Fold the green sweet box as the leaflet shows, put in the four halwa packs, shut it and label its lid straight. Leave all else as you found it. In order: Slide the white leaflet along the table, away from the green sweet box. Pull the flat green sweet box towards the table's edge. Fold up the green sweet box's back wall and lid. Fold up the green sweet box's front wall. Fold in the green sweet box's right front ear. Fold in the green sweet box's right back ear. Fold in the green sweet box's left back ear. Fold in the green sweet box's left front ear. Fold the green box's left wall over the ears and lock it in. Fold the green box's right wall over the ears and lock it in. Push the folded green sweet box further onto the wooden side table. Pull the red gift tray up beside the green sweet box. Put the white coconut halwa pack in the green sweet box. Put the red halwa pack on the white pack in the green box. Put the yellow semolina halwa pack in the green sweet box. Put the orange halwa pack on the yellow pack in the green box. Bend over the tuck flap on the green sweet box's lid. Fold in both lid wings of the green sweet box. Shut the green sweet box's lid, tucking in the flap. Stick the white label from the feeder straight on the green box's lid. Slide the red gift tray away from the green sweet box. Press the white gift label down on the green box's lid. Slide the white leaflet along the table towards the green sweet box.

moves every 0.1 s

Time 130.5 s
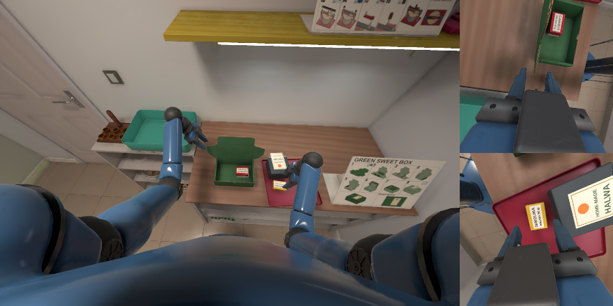C556 R575695336480598503514500599067e562652260 L467668375549587497496499400040e445637300

hold
hold
R499502500500500500491
R498505501
R499508501
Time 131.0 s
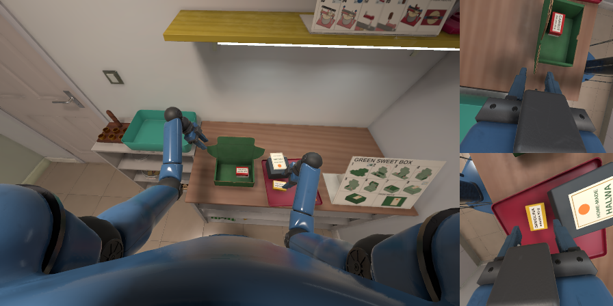C556 R575696337480598503514500599062e562652260 L467668375549587497496499400040e445637300

R500510500
R500516500
R500523500
R500526500
R500526500
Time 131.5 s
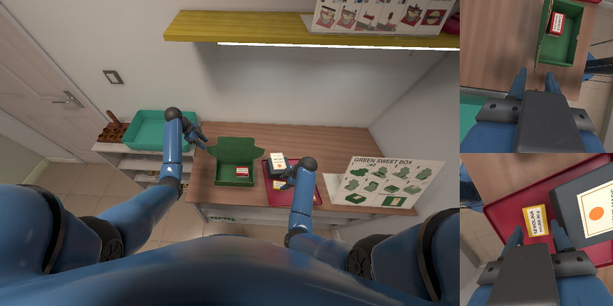C556 R574706337479598503514500599058e562652259 L467668375549587497496499400040e445637300

R500525500
R500523499
R500514499
R500505500
hold
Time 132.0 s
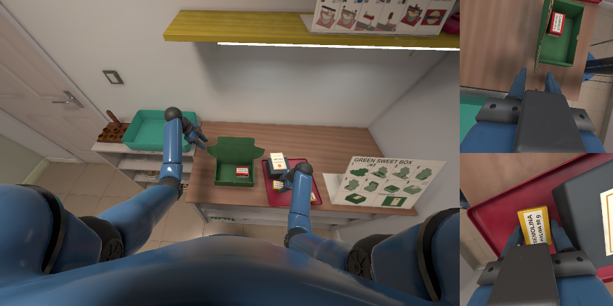C556 R574716337479598503514500599058e562652259 L467668375549587497496499400040e445637300

R500499500
hold
hold
R500500500500499500497
R500500500500499500496
hold
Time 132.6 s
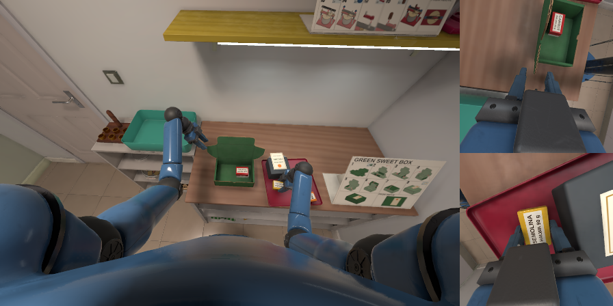C556 R574716337480598503513500599054e562652259 L467668375549587497496499400040e445637300

R500499500500500500497
hold
R500499500500500499497
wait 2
R500500499
hold
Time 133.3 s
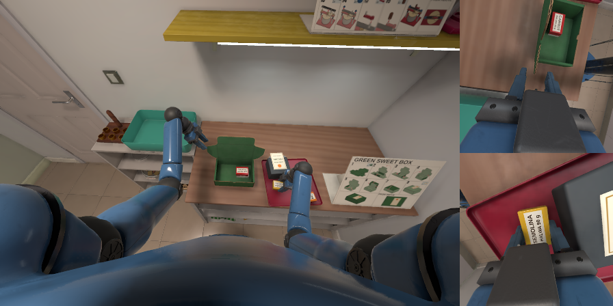C556 R574716337480598503513500599051e562652259 L467668375549587497496499400040e445637300

hold
hold
R495480489
R490461480501501500500
R487460486501501501500
R484469497500501501500
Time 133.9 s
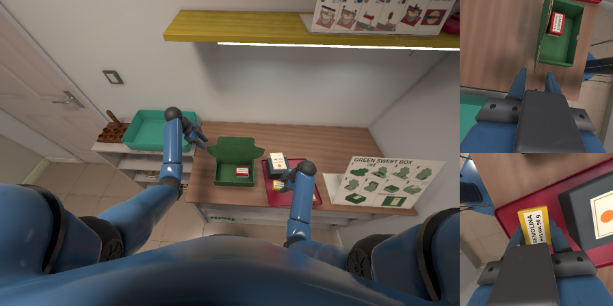C556 R570702332480598504515499599051e559653253 L467668375549587497496499400040e445637300

R469481506501504502500
R453490511502506504500
R446493513502506504500
R446493514502505503500
R448493517501501501500
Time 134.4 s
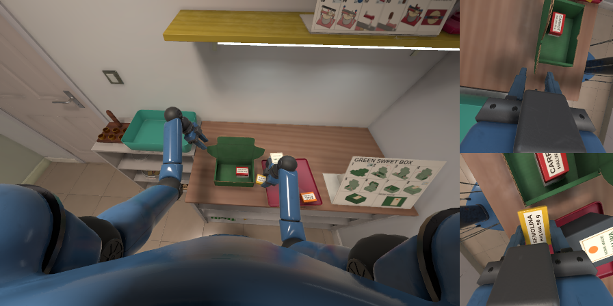C556 R544697337476597509524497597051e557653252 L467668375549587497496499400040e445637299

R450494520500497498500
R450495522499495496500
R450496523499494497500
R450497524499493499500
R451499524499493500500
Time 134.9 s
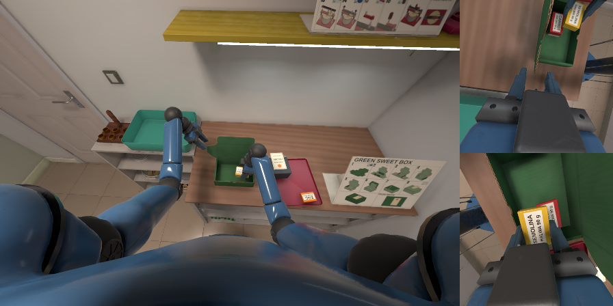C556 R516695349480598505513498599051e550650268 L467668375549587497496499400040e445637299

R451500523499493500500
R453502522499493500500
R467508516500495501500
R482518510500497501500
R493534504
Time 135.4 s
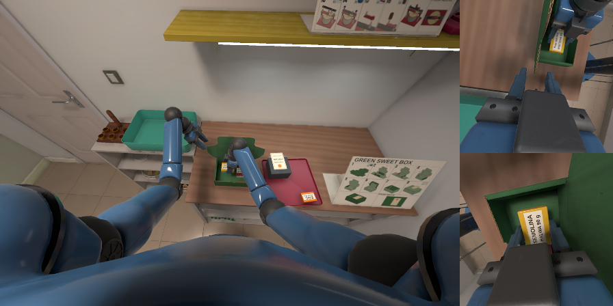C556 R498701358480598501504500600051e541643283 L467668375549587497496499400040e445637299

R499544501
R502539500
R502525500
R501512500
hold
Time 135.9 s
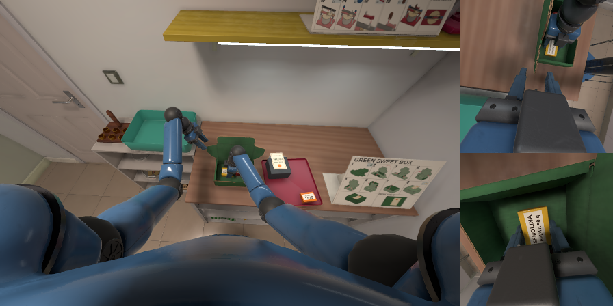C556 R498716358480598501504500600051e540642285 L467668375549587497496499400040e445637300

hold
hold
R500500500500500500517
hold
hold
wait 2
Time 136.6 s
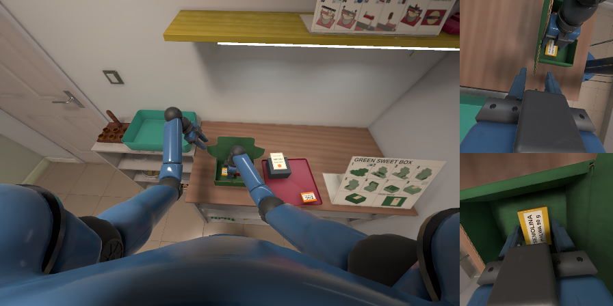C556 R498716358480598501504500600068e540642285 L467668375549587497496499400040e445637300

hold
hold
hold
R500478500
R500457499
R504457498
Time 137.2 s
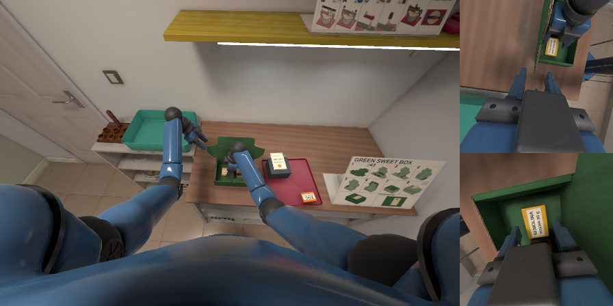C556 R498705358480598502504499600068e541643283 L467668375549587497496499400040e445637299

R512469495501500500500
R528480491502500499500
R543487487503500499500
R549491485503500499500
R550492485503500499500
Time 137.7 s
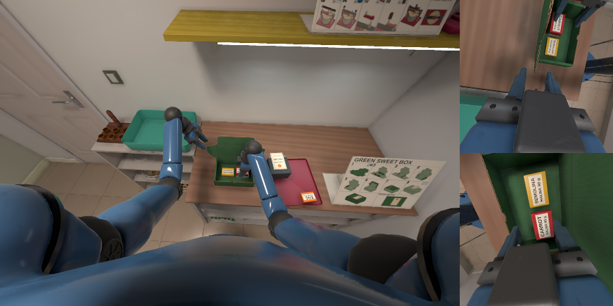C556 R518695352481598507504494600068e548648273 L467668375549587497496499400040e445637300

R550491485504500498500
R550492484503500498500
R550496484501499498500
R550501484499497497500
R550503483499496496500
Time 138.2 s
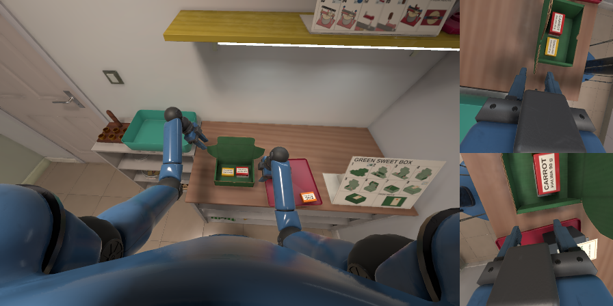C556 R546693344484598509501491600068e556652261 L467668375549587497496499400040e445637300

R550504483498496496500
R551504483498497496500
R551504483498497496500
R550503483498496496500
R550503483498496496500
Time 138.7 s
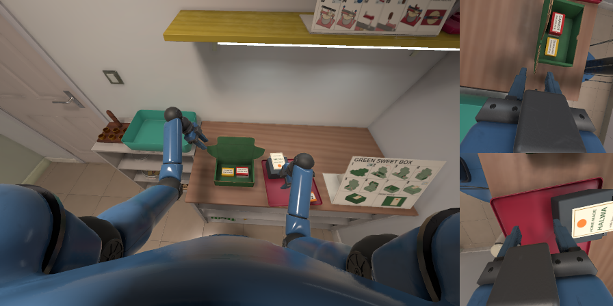C556 R574695335490599505493494600068e559652256 L467668375549587497496499400040e445637300

R551503483498496496500
R551504483498497496500
R550505482498497495500
R548508480498497495500
R546512478498498495500
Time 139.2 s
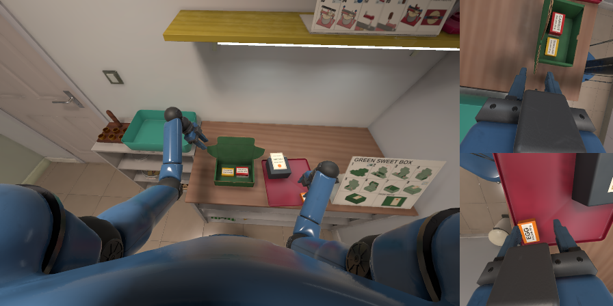C556 R601698325497600502487498599068e563652255 L467668375549587497496499400040e445637300

R542513478498499495500
R526509486
R509503496
hold
hold
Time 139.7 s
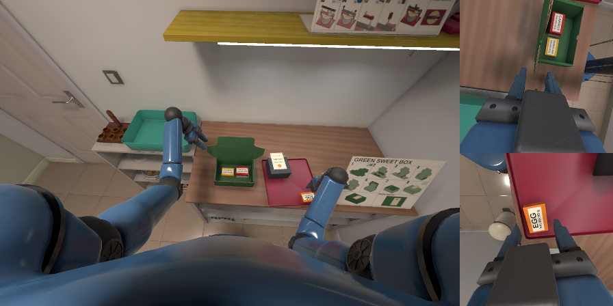C556 R610702320500600501487499599068e564652255 L467668375549587497496499400040e445637300

hold
hold
R501512500
R501524500
R500528500
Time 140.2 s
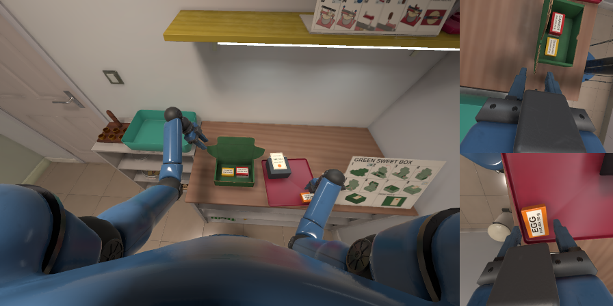C556 R610708321500600501487499599068e564652255 L467668375549587497496499400040e445637300

R500525500
R500515500
hold
R500500500
hold
R500500500500500500497
R500499500500500500496
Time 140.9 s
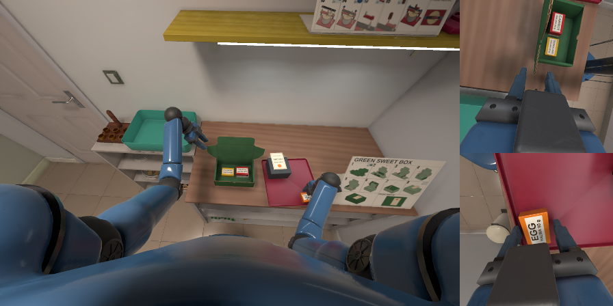C556 R610714321501600501487499599068e564652255 L467668375549587497496499400040e445637300

hold
hold
R500500500500500500497
hold
R500500500500500500497
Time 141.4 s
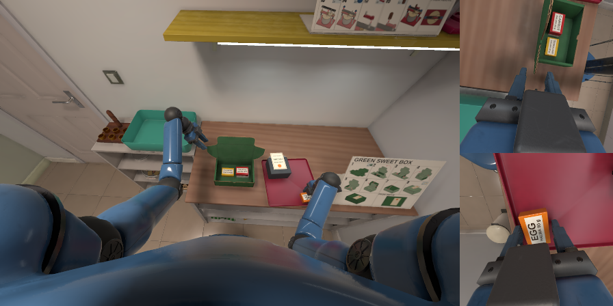C556 R610714321501600501487499599061e564652255 L467668375549587497496499400040e445637300

hold
R500500500500500500497
hold
R500499499500500500497
hold
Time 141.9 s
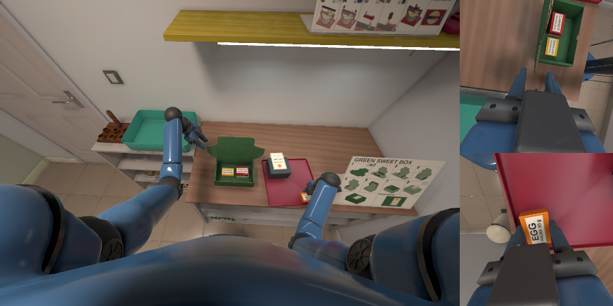C556 R610714321501600501487500599052e564652255 L467668375549587497496499400040e445637300

R500500500500500500497
R500500500
hold
hold
R500478500
R499457500
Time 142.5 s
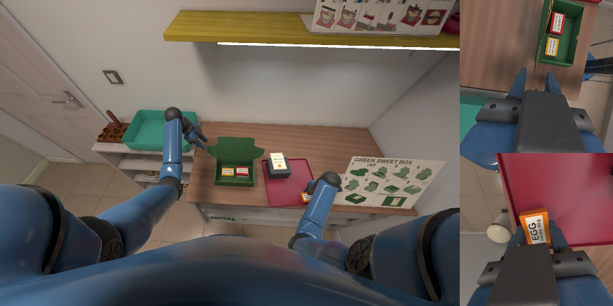C556 R610710321500600501487500599051e564652255 L467668375549587497496499400040e445637300

R494459502
R486472504501501501500
R472482510503502501500
R458490516504503501500
R451493518505504502500
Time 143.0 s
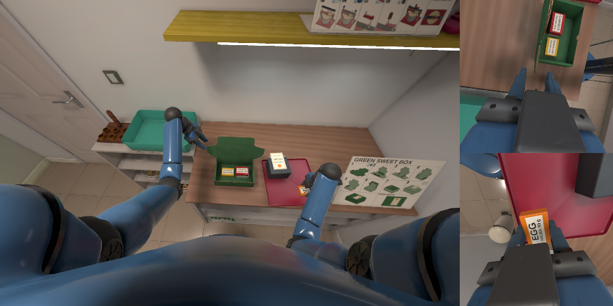C556 R598696325500600504489496599051e561653253 L467668375549587497496499400040e445637300

R450493518505503502500
R450493518505503502500
R451493518506504502500
R451496518505503501500
R450499518504502501500
